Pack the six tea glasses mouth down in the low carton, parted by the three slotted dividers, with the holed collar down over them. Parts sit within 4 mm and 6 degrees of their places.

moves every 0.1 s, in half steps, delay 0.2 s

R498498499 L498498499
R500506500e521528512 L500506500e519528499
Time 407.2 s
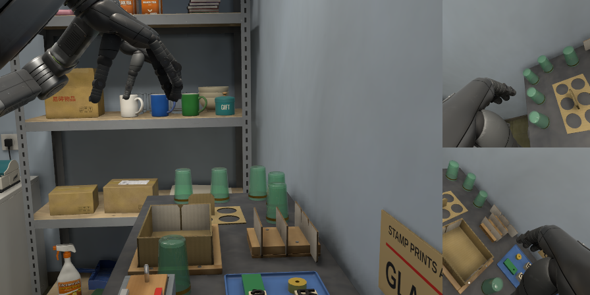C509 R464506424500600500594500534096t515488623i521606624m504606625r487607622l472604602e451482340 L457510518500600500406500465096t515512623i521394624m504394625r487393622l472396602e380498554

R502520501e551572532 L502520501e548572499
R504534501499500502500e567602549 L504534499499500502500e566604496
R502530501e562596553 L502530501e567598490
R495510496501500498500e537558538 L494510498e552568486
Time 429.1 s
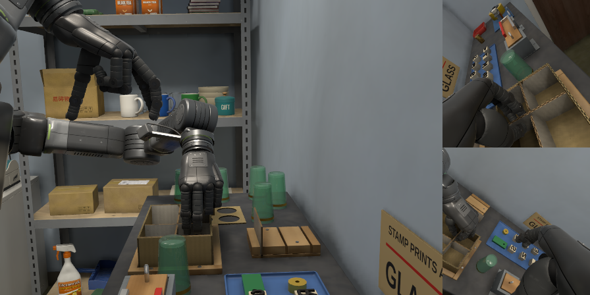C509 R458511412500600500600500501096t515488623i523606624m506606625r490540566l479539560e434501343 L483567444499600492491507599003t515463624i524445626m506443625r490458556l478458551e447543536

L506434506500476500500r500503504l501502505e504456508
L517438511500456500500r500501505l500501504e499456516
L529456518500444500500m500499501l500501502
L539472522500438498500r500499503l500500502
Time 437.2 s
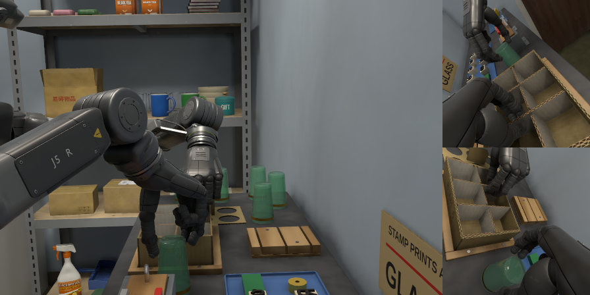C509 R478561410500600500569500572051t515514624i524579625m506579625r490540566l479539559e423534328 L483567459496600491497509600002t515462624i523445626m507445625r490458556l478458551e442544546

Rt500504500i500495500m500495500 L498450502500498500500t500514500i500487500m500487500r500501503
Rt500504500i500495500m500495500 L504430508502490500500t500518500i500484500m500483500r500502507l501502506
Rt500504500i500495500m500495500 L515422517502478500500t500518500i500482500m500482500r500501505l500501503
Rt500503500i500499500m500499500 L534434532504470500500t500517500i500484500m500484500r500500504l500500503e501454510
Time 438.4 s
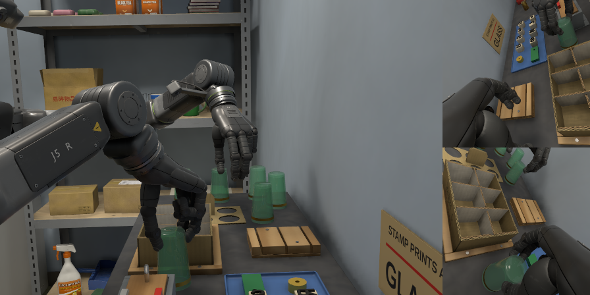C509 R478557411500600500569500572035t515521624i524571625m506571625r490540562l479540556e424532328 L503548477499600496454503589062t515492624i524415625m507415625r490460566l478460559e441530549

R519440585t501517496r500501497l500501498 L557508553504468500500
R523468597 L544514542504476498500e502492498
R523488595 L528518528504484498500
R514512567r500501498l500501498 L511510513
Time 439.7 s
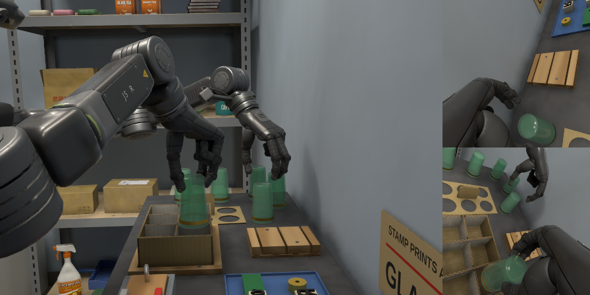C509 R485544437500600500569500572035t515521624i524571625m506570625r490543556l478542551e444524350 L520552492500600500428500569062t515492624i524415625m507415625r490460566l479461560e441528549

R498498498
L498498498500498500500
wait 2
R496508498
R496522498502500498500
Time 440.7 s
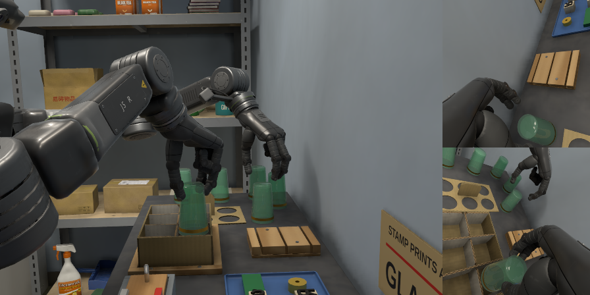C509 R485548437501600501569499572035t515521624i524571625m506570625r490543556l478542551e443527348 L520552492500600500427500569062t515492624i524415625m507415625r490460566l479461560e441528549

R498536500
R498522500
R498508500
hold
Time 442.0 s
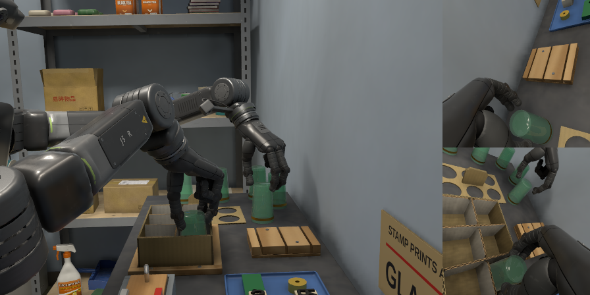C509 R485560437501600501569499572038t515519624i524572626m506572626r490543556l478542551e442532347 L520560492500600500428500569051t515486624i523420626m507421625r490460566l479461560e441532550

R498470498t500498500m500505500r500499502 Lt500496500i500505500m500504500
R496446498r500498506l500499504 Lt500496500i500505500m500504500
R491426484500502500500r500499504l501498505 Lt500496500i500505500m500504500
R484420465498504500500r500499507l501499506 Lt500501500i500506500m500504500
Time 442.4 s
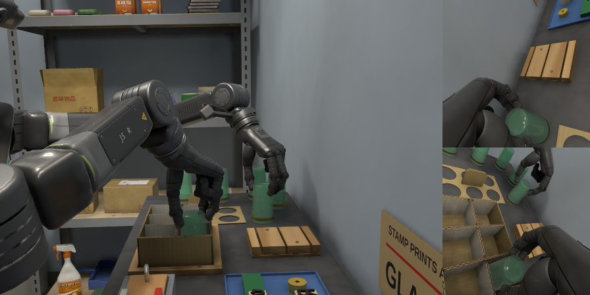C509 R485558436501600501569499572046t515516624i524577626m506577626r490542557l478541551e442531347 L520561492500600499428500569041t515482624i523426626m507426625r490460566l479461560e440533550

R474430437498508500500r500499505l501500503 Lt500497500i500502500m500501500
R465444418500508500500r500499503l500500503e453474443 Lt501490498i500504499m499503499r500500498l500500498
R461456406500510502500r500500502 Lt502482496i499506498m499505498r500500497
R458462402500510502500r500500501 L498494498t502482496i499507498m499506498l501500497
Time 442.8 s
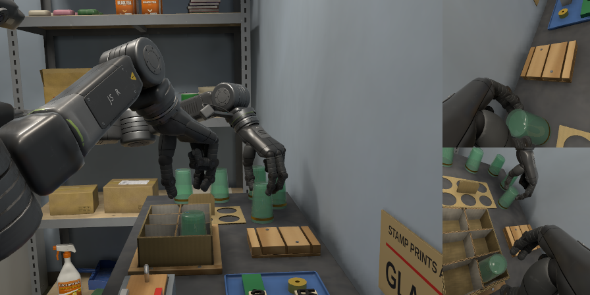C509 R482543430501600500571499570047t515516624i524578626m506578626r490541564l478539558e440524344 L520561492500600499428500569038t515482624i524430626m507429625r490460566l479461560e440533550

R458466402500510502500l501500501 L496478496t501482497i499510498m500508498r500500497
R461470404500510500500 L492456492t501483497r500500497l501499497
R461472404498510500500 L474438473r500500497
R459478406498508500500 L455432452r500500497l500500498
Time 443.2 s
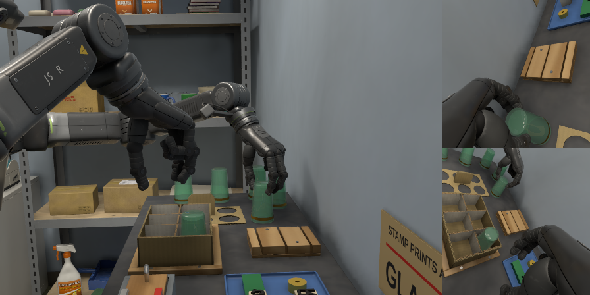C509 R474535410500600501576499565047t515516624i524578626m506578626r490540566l478539559e426522330 L520560492500600499428500569035t515479624i524429626m506429625r490460563l479461557e441532550

R468490426500506502500 L442434437r500500497l500500498
R477502449500504502500 L438440433e504466492
R491506476 L436446431
L434450432r499499498l500499498
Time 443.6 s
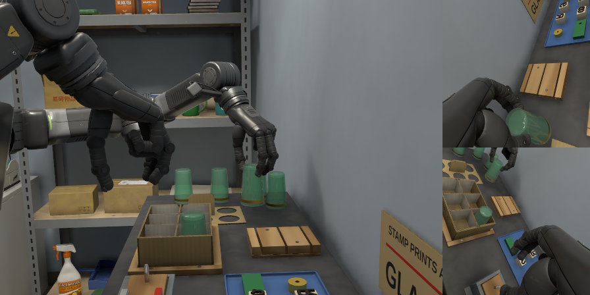C509 R466531391501600501580499560047t515516624i524578626m506578626r490540566l479539560e410523320 L512547483500600499428501569035t515479624i524430626m506429625r490460559l479460554e441527549

R498498502 L432454430
L432454428500500500500
L432456428r500498499l500499499
R498498502 L430458426
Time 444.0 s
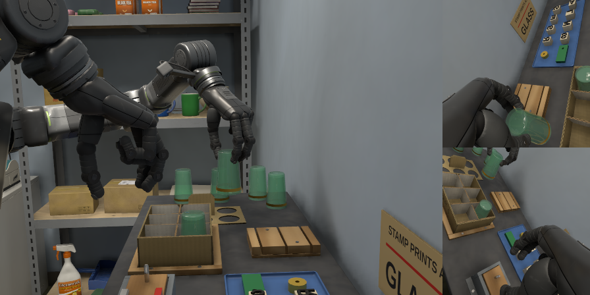C509 R465532388500600500580500560047t515516624i524578626m506578626r490540566l479539560e407523318 L499537469500600500428500569035t515479624i524430626m506429625r490459557l479459552e443521546

L430466424e514462459
L428472424
L428488424
L430508428
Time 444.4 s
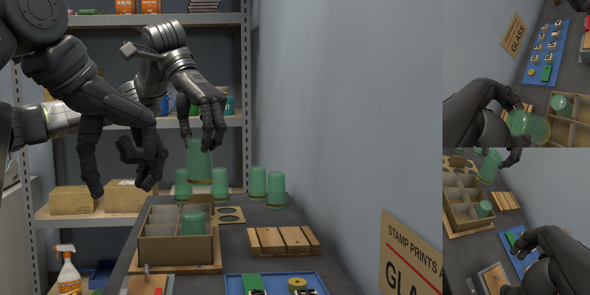C509 R465532388500600500580500560047t515516624i524578626m506578626r490540566l479539560e407523318 L485529453500600500428500569035t515479624i524430626m506429625r490458556l478458551e446514538

L445544445
L464568464
L481570483
L492552494500500500500
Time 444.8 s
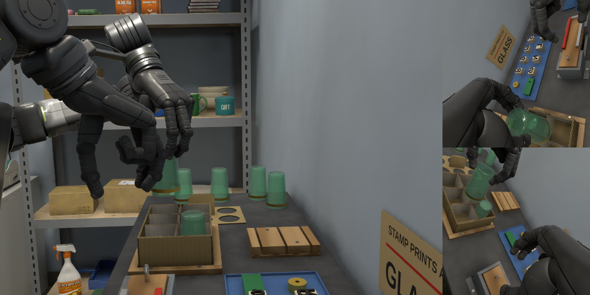C509 R465532388500600500580500560047t515516624i524578626m506578626r490540566l479539560e407523318 L472532438500600500428500569035t515479624i524430626m506429625r490458556l478458551e449511530

L496526500
hold
hold
hold
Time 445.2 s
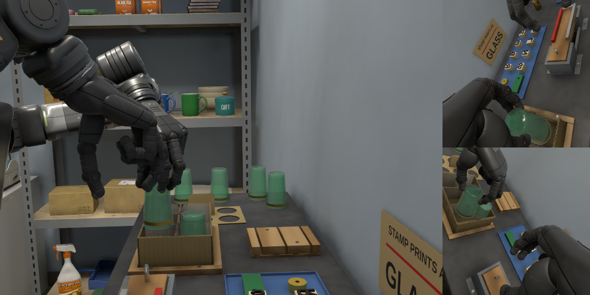C509 R465532388500600500580500560047t515516624i524578626m506578626r490540566l479539560e408523318 L469544436500600500428500569035t515479624i524430626m506429625r490458556l478458551e450517529

L498498502
hold
L498498504
R498496504
L498498504
hold
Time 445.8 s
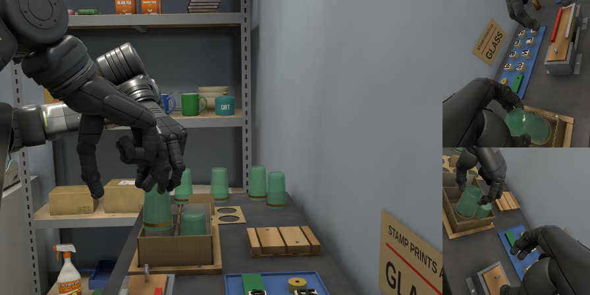C509 R465532388500600500580500560047t515516624i524578626m506578626r490540566l479539560e407523318 L469544436500600500428500569035t515479624i524430626m506429625r490458556l478458551e450517529

R498498502
hold
L498504502
L498514502498498500500
L498530502
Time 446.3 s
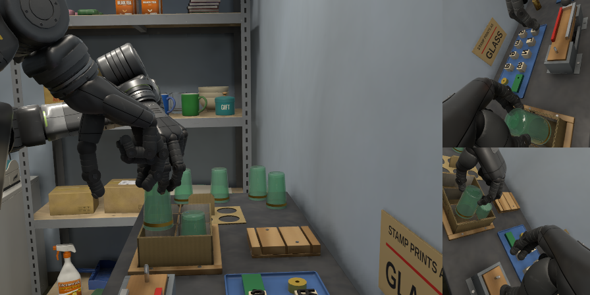C509 R465532388500600500580500560047t515516624i524578626m506578626r490540566l479539560e408523318 L469544436500600500428500569035t515479624i524430626m506429625r490458556l478458551e450517529

L498546502
L498552502e500526508
L498552502e499524510
L498542502
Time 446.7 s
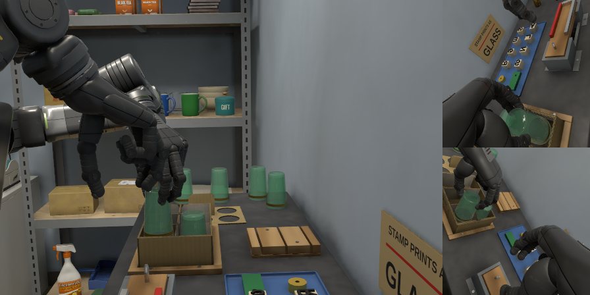C509 R465532388500600500580500560047t515516624i524578626m506578626r490540566l479539560e408523318 L469550436500600499427500569035t515479624i524430626m506429625r490458556l478458551e450521530

L498528502
L498516502
hold
hold
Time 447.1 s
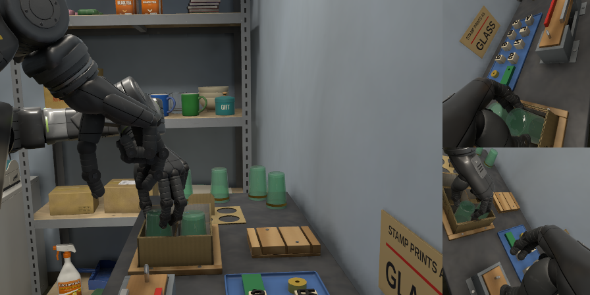C509 R465532388500600500580500560047t515516624i524578626m506578626r490540566l479539560e408523318 L469559436500600499427500569035t515479624i524430626m506429625r490458556l478458551e450525531

Lt502487497i498507498m500506498
L498498502t501496499i499502499m500502499
L498496502t500501500i500499500m500499500
Lt500501500i501499500m500498500
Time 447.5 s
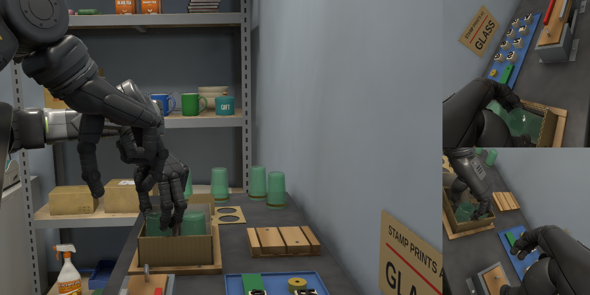C509 R465532388500600500580500560047t515516624i524578626m506578626r490540566l479539560e408523318 L470560436500600499427500569035t515479624i524430626m506429625r490458556l478458551e450526531

L498494502t500501500i501498500m500498500
L498490500t500502500i500498500m500498500
L498470500t500505500i500493500m500495500r500501501l500501501
L498448504t500510500i500488500m500490500r500503503
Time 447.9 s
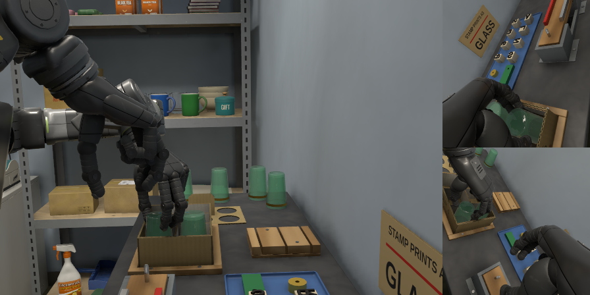C509 R465532388500600500580500560047t515516624i524578626m506578626r490540566l479539560e408523318 L470559436500600499427500569039t515481624i524428625m506427625r490458556l478458551e450526531

L499436518t500509500i500489500m500490500r500502506l500501504
L498440538m500493500l501501503
L500456570i499498500l501501506
L501476594r500500502l500500503
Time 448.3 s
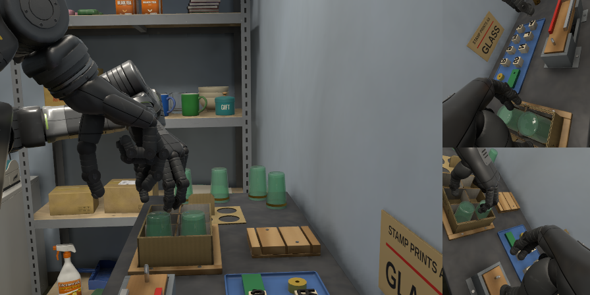C509 R465532388500600500580500560047t515516624i524578626m506578626r490540566l479539560e408523318 L470550438500600499427500569059t515491624i524416626m506417625r490460560l478460553e450521532

L502488608r500500502l500500503e453508593
L502494612r500500502l500500502e445510591
L502498610r500500502e439514588
L502500610r500500502
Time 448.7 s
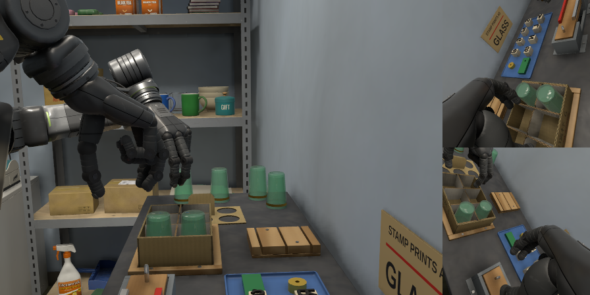C509 R465532389500600500580500560047t515516624i524578626m506578626r490540566l479539560e408523318 L470545457500600499427501569062t515492624i523415626m506415625r490460563l478460558e443521546

L502502610
L502502610r500500501l501501501
L502504610
L502504610
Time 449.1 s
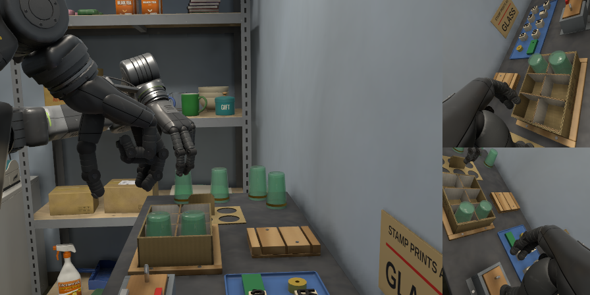C509 R465532388500600500580500560047t515516624i524578626m506578626r490540566l479539560e408523318 L471546479500600499427501569062t515492624i523415626m506415625r490460565l478460559e429524564

L502506608502500500500
L502506608
L502506608e426502536
L502508608e430500530
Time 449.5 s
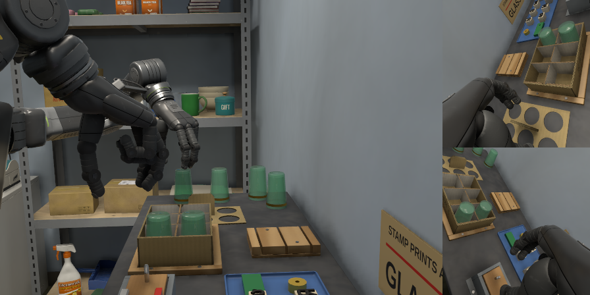C509 R465532389500600500580500560047t515516624i524578626m506578626r490540566l479539560e408523318 L472547502500600500427500569062t515492624i523415626m506415625r490460566l479461560e413528576

L502510606e435498524
L502512600
L501516580
L499518552
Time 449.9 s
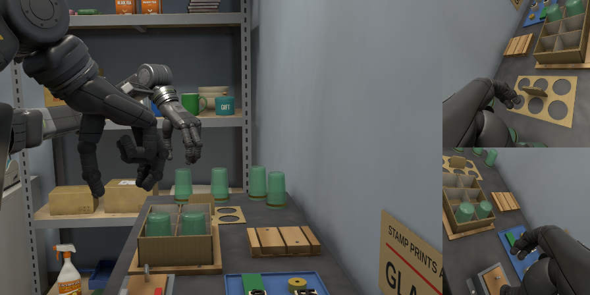C509 R465532389500600500580500560047t515516624i524578626m506578626r490540566l479539560e408523318 L472549525500600500427500569062t515492624i523415626m506415625r490460566l479461560e398528583

L499512524
hold
hold
L498496498
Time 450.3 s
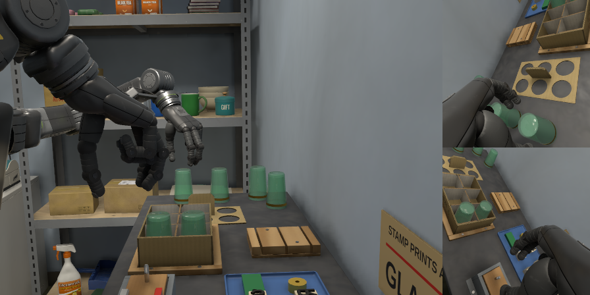C509 R465532389500600500580500560047t515516624i524578626m506578626r490540566l479539560e408523318 L473552534500600500427500569062t515492624i523415626m506415625r490460566l479461560e391528585

hold
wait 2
L498496496
hold
hold
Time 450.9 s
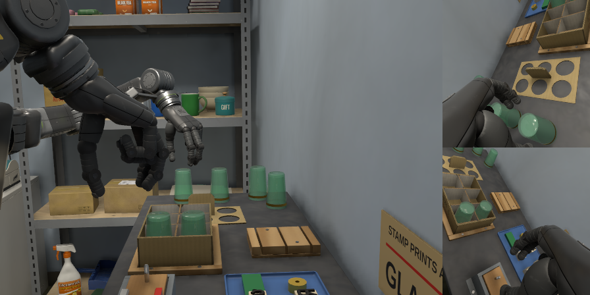C509 R465532389500600500580500560047t515516624i524578626m506578626r490540566l479539560e408523318 L473552534500600500427500569062t515492624i523415626m506415625r490460566l479461560e391528585

hold
L500526500500502500500t500495500i500504500m500505500
L502550502
L500550502t500495500i500504500m500505500
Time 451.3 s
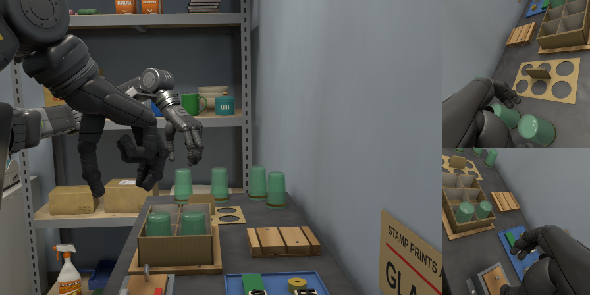C509 R465532389500600500580500560047t515516624i524578626m506578626r490540566l479539560e408523318 L473552534500600500427500569062t515492624i523415626m506415625r490460566l479461560e391528585

L498528502t500496500i500505500m500505500
L498512500t500496500i500505500m500505500
Lt500496500i500505500m500505500
Lt500496500i500505500m500505500
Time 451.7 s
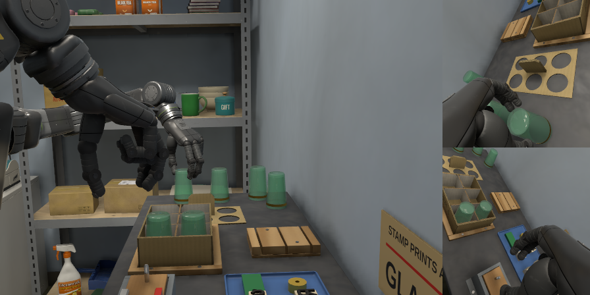C509 R465532389500600500580500560047t515516624i524578626m506578626r490540566l479539560e408523318 L473561534500600500428500569049t515486624i523421626m506422625r490460566l479461560e389530585

Lt500496500i500506500m500505500
Lt500496500i500506500m500505500
Lt500496500i500506500m500505500
Lt500497500i500502500m500501500
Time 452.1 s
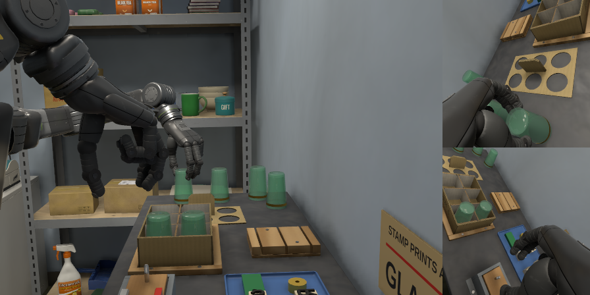C509 R465532389500600500580500560047t515516624i524578626m506578626r490540566l479539560e408523318 L473562534500600500428500569039t515482624i523428626m506428625r490460566l479461560e389530585

Lt500490499i500504499m500503499r500499498l500499498
Lt501483497i499506498m500506498r500500497l500500497
L498494498t501482496i499508498m500507497r500500497l501500497
L498472496t502481496i499511498m499510497r500500497l501500497
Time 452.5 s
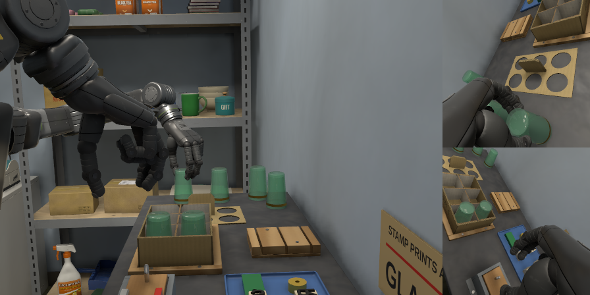C509 R465532389500600500580500560047t515516624i524578626m506578626r490540566l479539560e408523318 L473561534500600500428500569036t515481625i524429626m506429625r490460565l479461559e389530585

L499448490r500500497
L504430466r500500497l500500498
L507426438r500500497l500500498
L511438411e575488476
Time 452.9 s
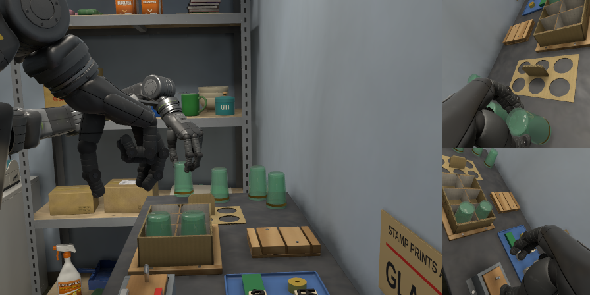C509 R465532389500600500580500560047t515516624i524578626m506578626r490540566l479539560e408523318 L473555533500600500428500569035t515480625i524430626m506430625r490460561l479461555e390529585

L512456397r500499497l500499498e580486469
L512472389e582486463
L512480387
L514484387r499499499l500499499
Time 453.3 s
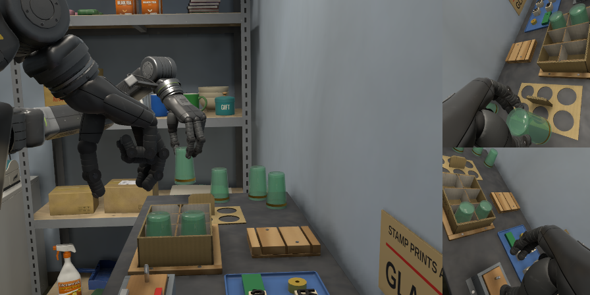C509 R465532389500600500580500560047t515516624i524578626m506578626r490540566l479539560e408523318 L476544514500600500428500569035t515480625i524430626m506430625r490460558l479460553e404527580

L514490389
L514492387
L514492387r500498499l500499499e576480432
L514494389
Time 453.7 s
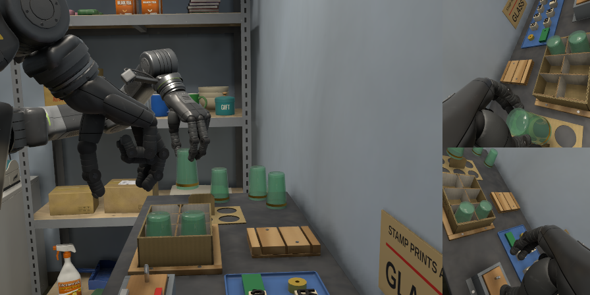C509 R465532389500600500580500560047t515516624i524578626m506578626r490540566l479539560e408523318 L479541491500600500428500569035t515480625i524430626m506430625r490459557l478459552e422525570

L514496387
L514500387
L512502393
L509508417
